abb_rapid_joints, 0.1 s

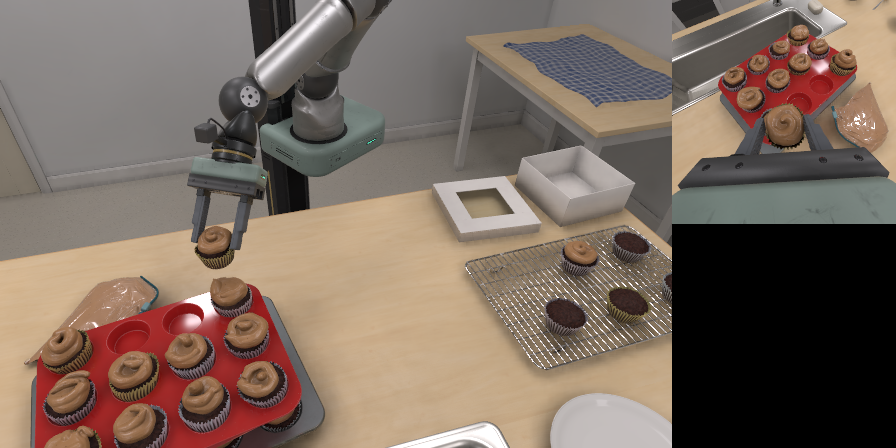R joints 12 42 -65 95 77 33 129, 427 -570 189, 37 -61 -70, -86 -52 0, 54. Torso joints 518. Base. Camera 964 -832 689, -55 54 -64, 70 71 -1
MoveAbsJ [11.9,41.9,-64.9,94.5,76.7,32.9,128.6], vmax, fine, tool0;
g_MoveTo 54.2;
Set_torso [517.6];
Set_base [0.0,0.0,0.0];

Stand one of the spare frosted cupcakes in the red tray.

MoveAbsJ [15.9,44.1,-65.3,91.8,76.2,33.5,131.6], vmax, fine, tool0;
g_MoveTo 53.7;
